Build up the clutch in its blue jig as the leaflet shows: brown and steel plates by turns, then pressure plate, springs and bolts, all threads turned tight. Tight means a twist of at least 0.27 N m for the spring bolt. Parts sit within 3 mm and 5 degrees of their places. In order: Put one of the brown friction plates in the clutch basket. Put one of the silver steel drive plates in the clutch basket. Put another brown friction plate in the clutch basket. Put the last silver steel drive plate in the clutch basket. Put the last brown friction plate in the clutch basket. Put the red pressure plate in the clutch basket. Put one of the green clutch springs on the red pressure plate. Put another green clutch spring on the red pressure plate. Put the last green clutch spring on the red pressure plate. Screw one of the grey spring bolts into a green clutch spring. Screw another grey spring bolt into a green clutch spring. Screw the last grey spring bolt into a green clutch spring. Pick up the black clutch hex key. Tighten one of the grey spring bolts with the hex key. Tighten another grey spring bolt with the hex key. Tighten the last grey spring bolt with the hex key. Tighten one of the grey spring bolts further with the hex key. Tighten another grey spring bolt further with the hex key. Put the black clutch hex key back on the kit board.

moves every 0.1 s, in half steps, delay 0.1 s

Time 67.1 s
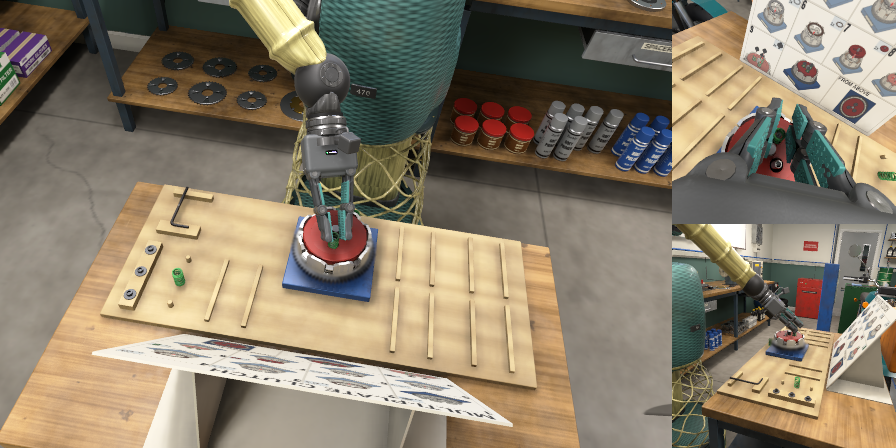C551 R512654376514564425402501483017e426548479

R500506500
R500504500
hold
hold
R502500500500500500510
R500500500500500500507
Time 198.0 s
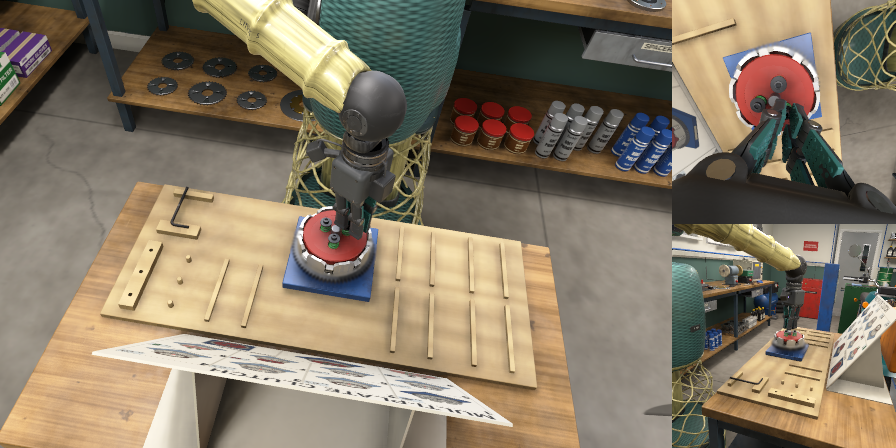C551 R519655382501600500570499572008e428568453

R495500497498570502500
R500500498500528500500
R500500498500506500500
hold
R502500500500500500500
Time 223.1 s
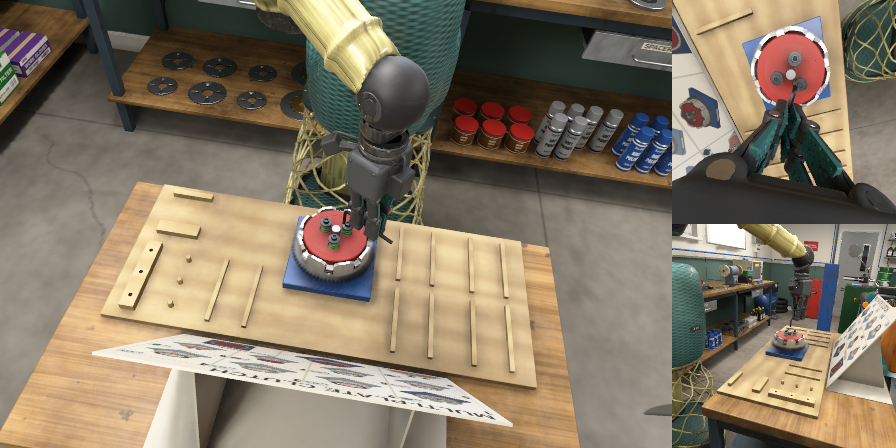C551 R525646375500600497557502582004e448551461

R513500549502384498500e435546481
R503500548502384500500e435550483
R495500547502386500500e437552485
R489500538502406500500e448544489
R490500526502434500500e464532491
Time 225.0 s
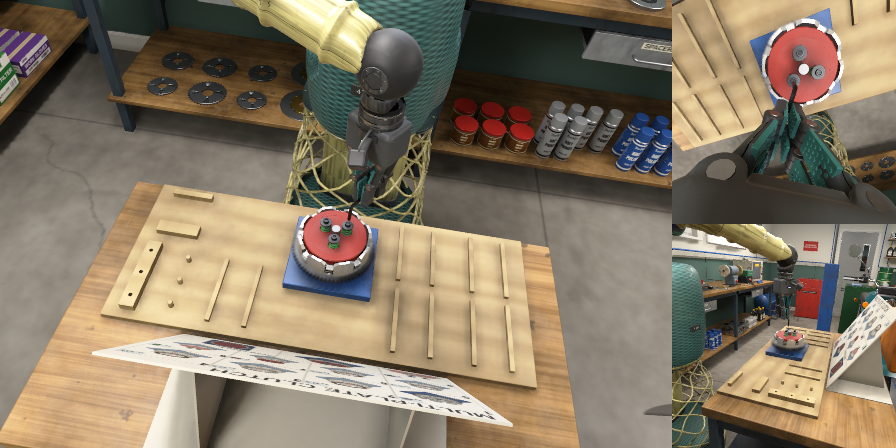C551 R525647392503600500427503569004e425568456

R500510498
R500506500
R500504500
R500502500
hold
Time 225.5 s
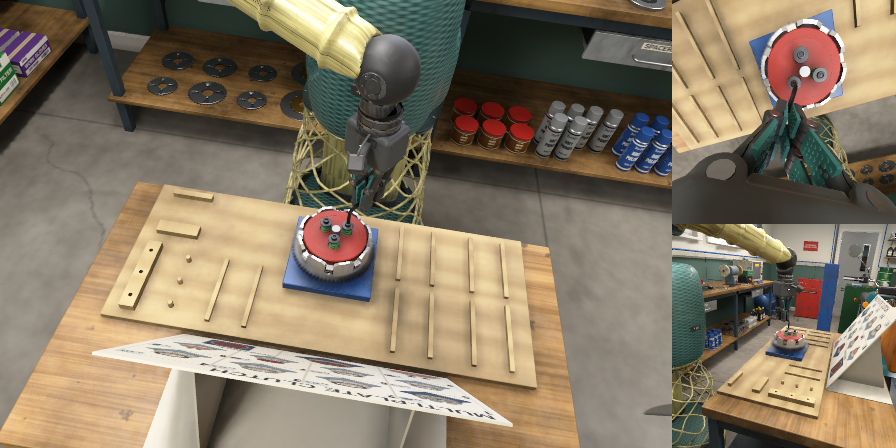C551 R525649391503600498426503568004e424568456

hold
R505500495500518500500
R509498491500536500500
R512498484498552500500e529476504
R513500480498564500500e537470505
R511500478498568500500e544466508
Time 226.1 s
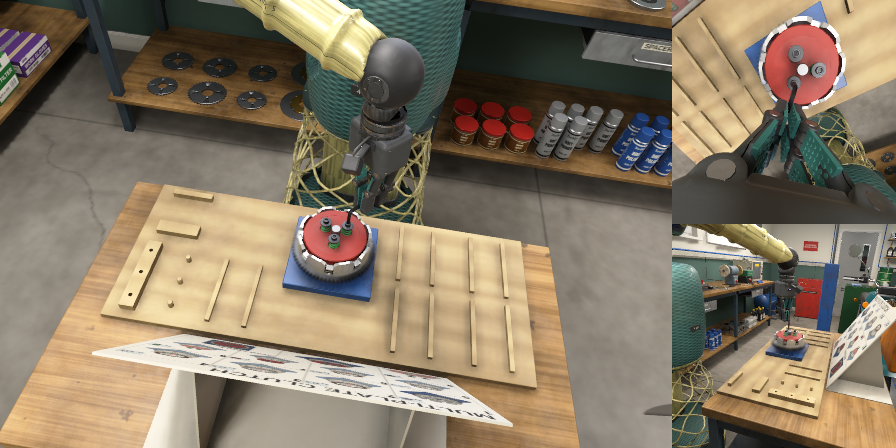C551 R527649389503600498445503583004e428565456

R509500476498568502500e546466509
R504498475498568502500e546468509
R502498473498570502500e544468510
R498498474496570503500e544468512
R495498477496568503500
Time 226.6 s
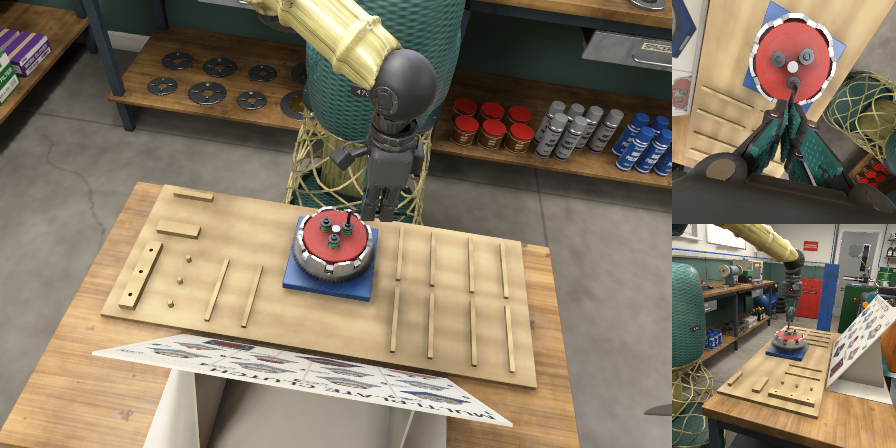C551 R529649383501600497506503600004e440557458

R491498477498568502500
R489498477498568502500
R485498478498568502500
R483498482498568502500e540478512
R482498485498568502500e536480511
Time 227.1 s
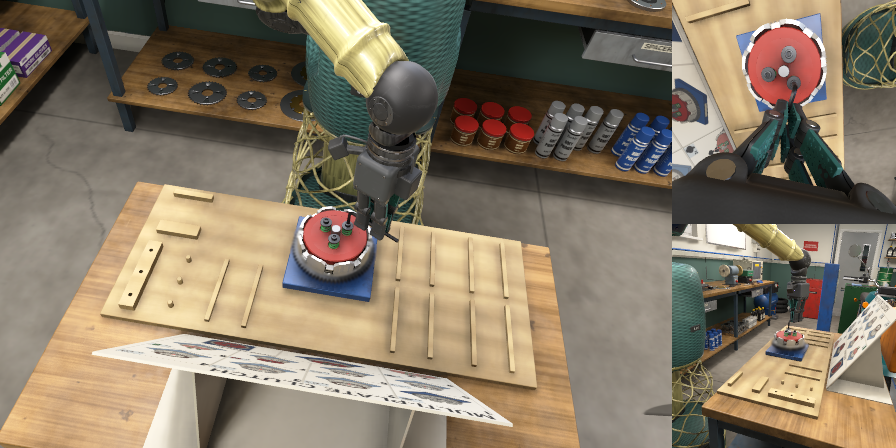C551 R526649376499600497565503576004e451550461

R480498487500568502500
R476498489500568502500
R476498491498568502500
R475498496498568502500
R476498500498568502500e537480519
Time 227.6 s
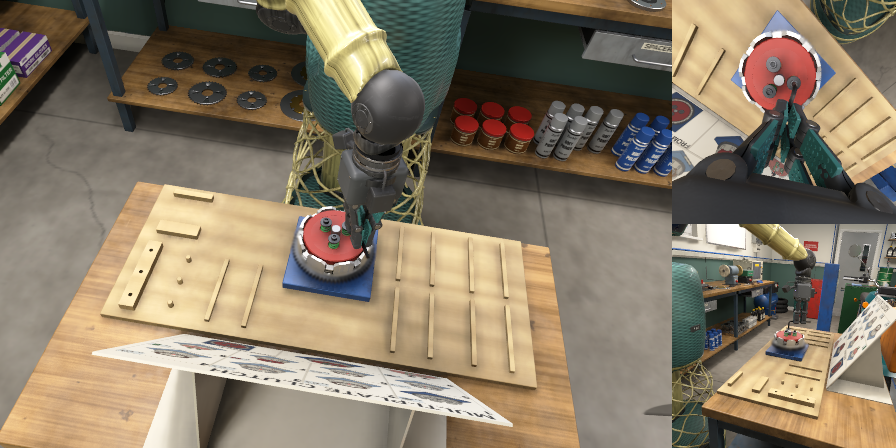C551 R520649373497600498598503522004e461544465

R474498502500570502500
R475498506500570502500
R477498509500568502500
R477498511500568502500
R480498515500568502500e540482522
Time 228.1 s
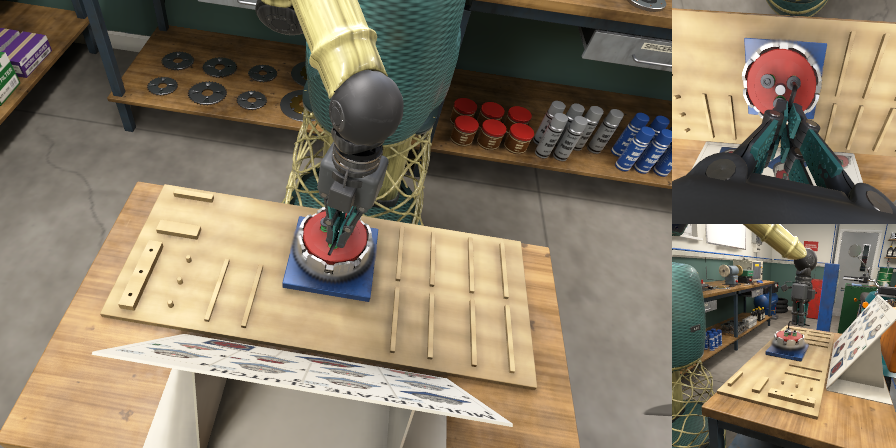C551 R514649373496600500591503458004e471539471

R482498517500566502500e538484523
R486498516500556502500
R490498512500542502500
R493498509500530502500
R497498507500520502500
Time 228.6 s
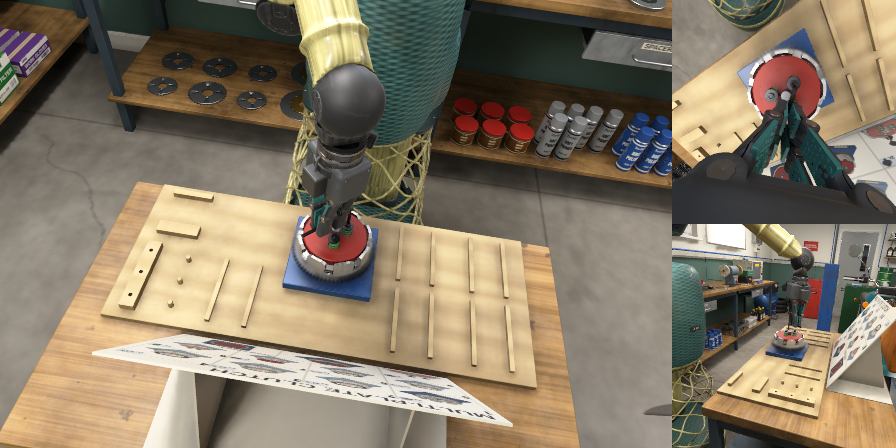C551 R509649377497600502556504417004e480535476

R499498504500512500500
hold
hold
hold
R503498495500490502500
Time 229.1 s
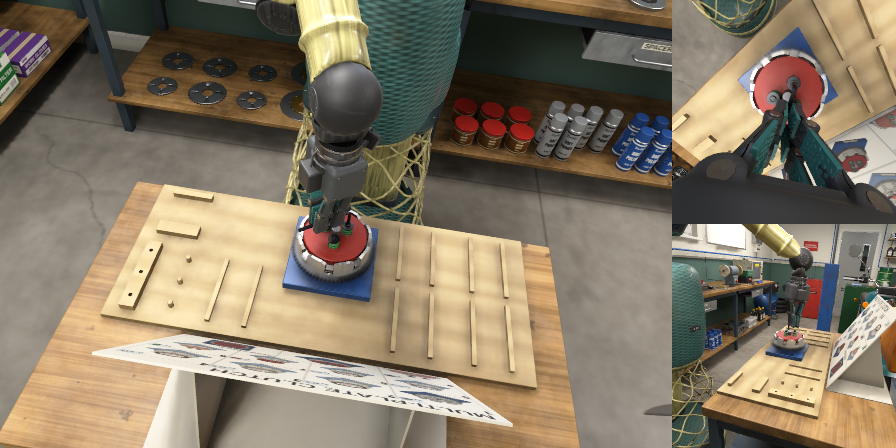C551 R509649378497600502548504412004e482534477

R505498493500480500500
R503498495502484500500
R500498498
R500490500500500500500
R500484500500496500500
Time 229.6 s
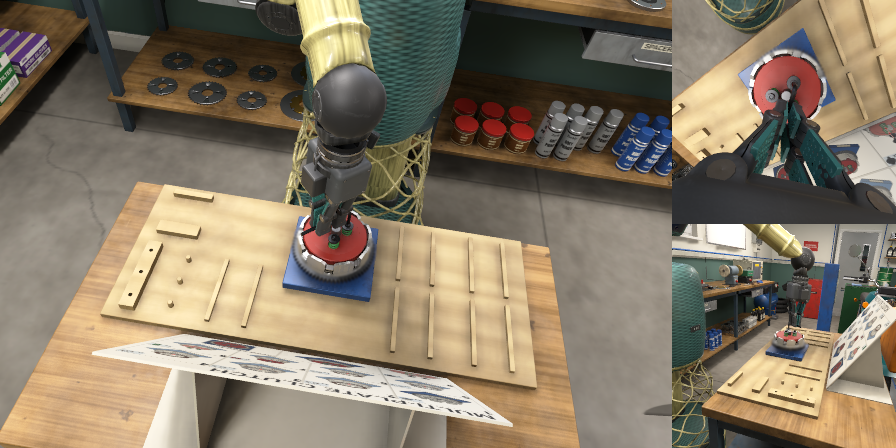C551 R509649377497600503556505417004e481535476

R503486495500478500500
R508494489500454500500e461510483
R517500481500424500500
R523500480502400498500
R529500488502392498500
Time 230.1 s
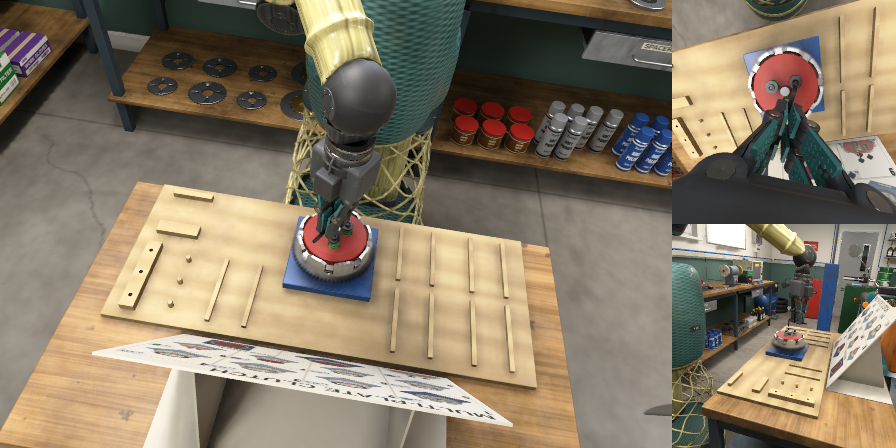C551 R511646375495600501580504440004e474536474

R531500493500390498500e431532470
R533500503500390498500e431534472
R532500511502390500500e433534473
R529500520502390500500e434534477
R526500525502390498500e432536480
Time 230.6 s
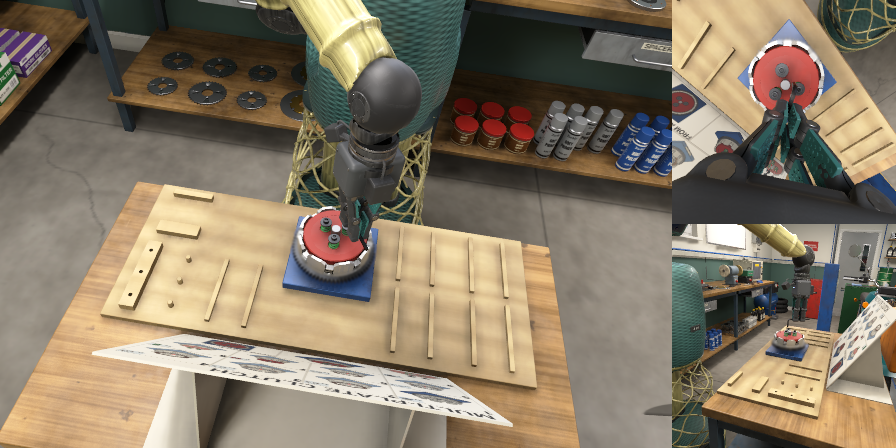C551 R520646374496600497588504547004e456545466

R519498532502390498500e429538484
R511498537502390500500e427540486
R504500540502390500500e425544487
R498500543502390500500e424548489
R488500542502390498500e422552491
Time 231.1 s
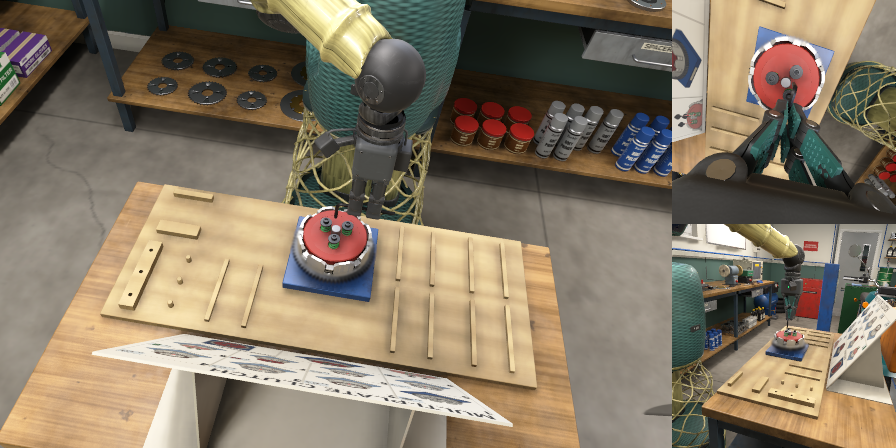C551 R523646384500600496505504600004e437555461

R480500539502390498500e424554493
R473500536502390500500e426558495
R468500533502390500500e431560496
R461500526502392500500e435560495
R458500518502394500500e441560497
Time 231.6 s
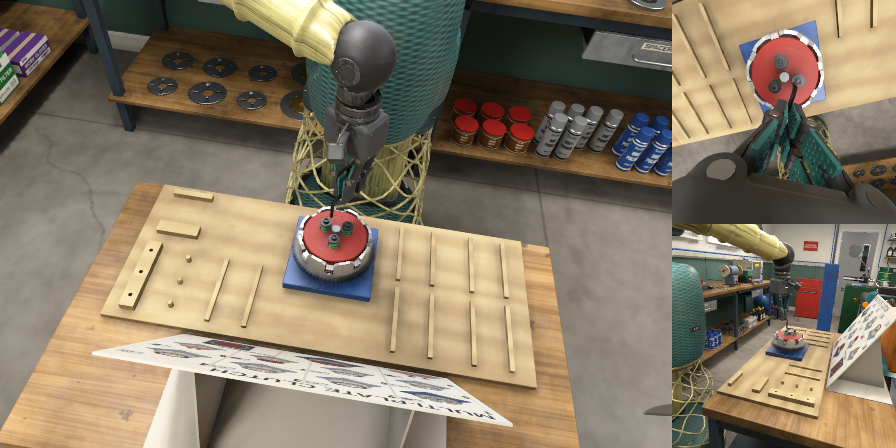C551 R516646394504600498417504556004e417569460

R457500510502398502500e449558495
R456500504502400502500e455556495
R464500499502412500500e465546495
R471500496502432500500e477534495
R483500496500458502500e490520497
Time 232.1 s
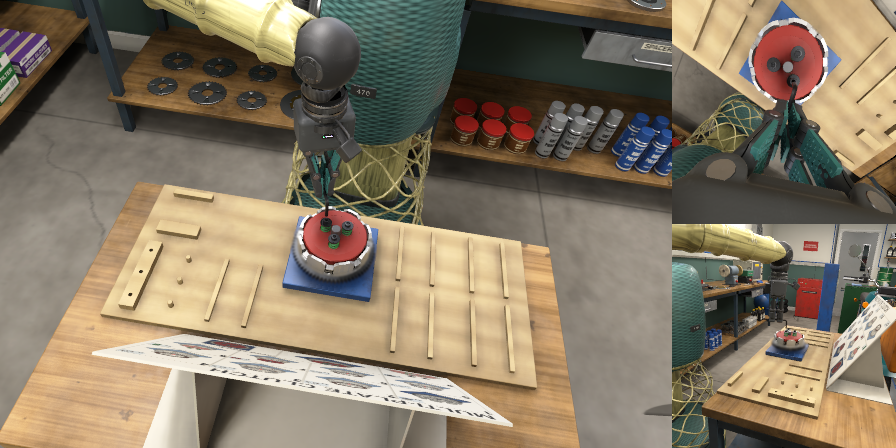C551 R505646395504600502404504471004e403584459

hold
R502498500500496500500
R502498500
hold
hold
